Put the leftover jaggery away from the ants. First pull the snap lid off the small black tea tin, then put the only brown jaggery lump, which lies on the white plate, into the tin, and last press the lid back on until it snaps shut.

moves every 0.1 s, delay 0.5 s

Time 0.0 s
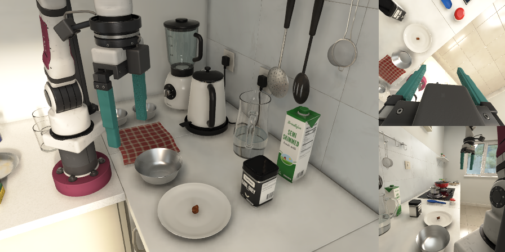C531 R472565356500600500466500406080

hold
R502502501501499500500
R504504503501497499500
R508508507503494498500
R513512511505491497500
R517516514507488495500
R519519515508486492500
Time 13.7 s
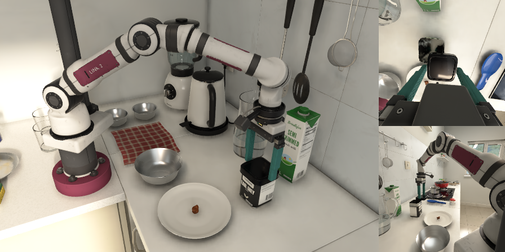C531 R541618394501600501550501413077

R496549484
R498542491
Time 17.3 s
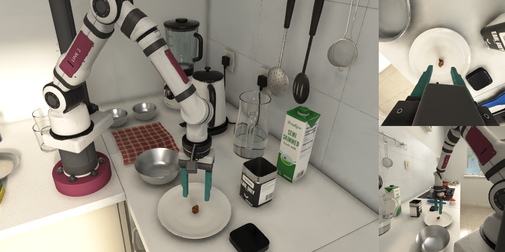C531 R502638393500600499597500475046

R500514500500506500500
R500518500500507500497
R499522500500505500500
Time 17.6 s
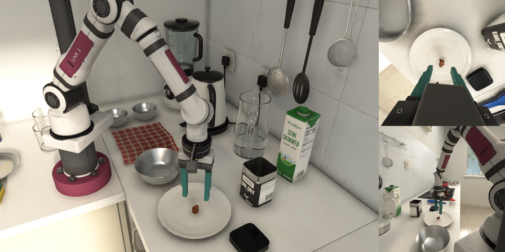C531 R502639393500600500597500475046

R500522499500502499497
R500517499
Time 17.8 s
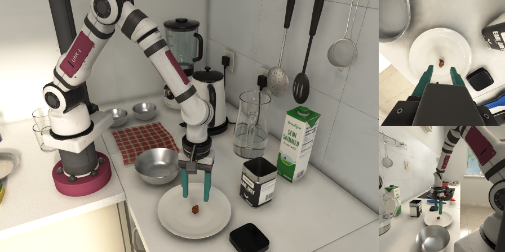C531 R502640393500600500596500474042

R500511500
hold
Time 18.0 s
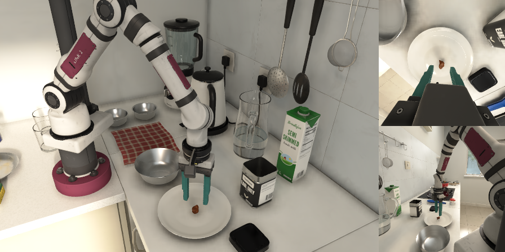C531 R502643393500600500595500469039

R500502500
R500500500
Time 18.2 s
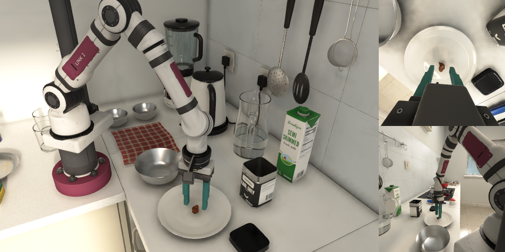C531 R502648393500600500594500466036

R500500500500500500497
R500500500500500500496
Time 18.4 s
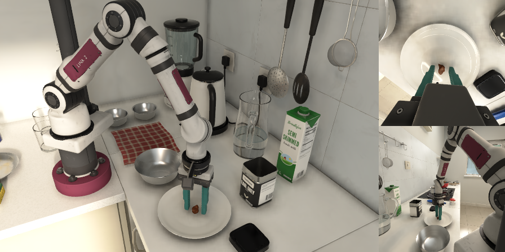C531 R502651393500600500594500466036

R500500500
R500500500500500500497
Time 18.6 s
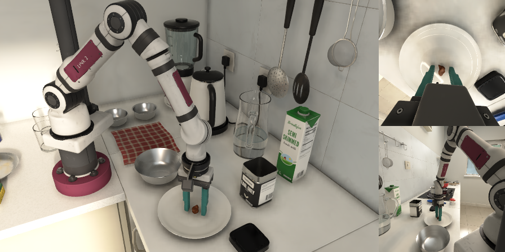C531 R502652393500600500594500466036

hold
R500500500500500500497
hold
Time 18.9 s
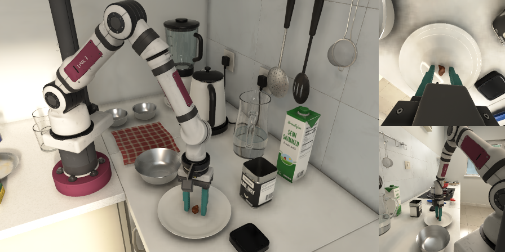C531 R502652393500600500594499466036

R500500500500500500497
hold
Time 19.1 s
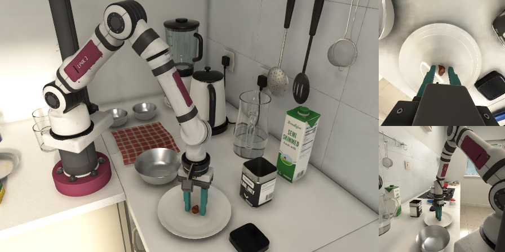C531 R502652393500600500594500466032

R500499500500500500497
hold
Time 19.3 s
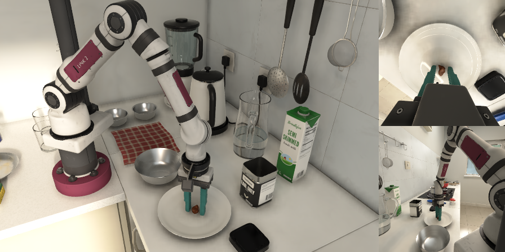C531 R502652393500600500594499466030

R500500500
R500500500500500500497
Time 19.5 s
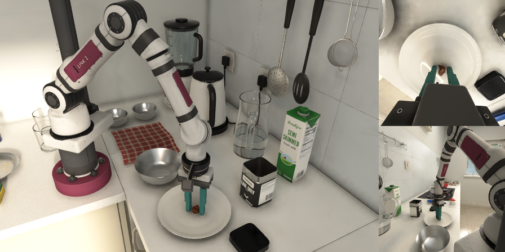C531 R502652393500600500594500466027

hold
R500500500
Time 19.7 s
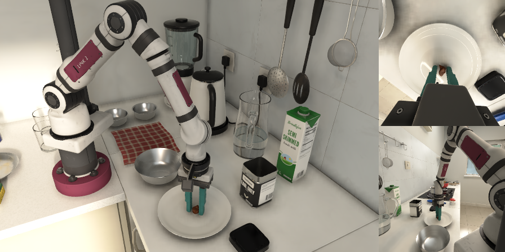C531 R502652393500600500594500466024

hold
hold
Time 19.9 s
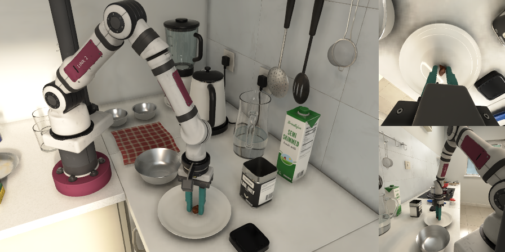C531 R502652393500600500594500466022

R500495500
R501488500
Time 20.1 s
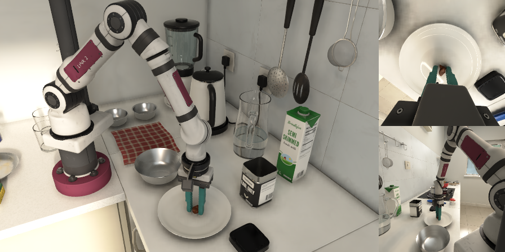C531 R502652393500600500594500466021

R504478501500501500500
R508470503500504500500
R514470505500510501500
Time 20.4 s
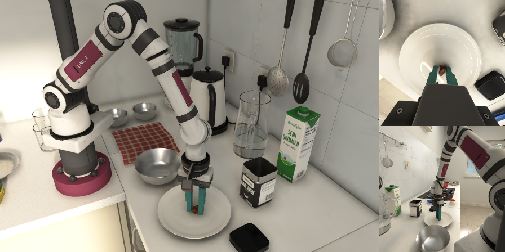C531 R502652393500600500594500466021

R519474507500515501500
R520478508501518500500
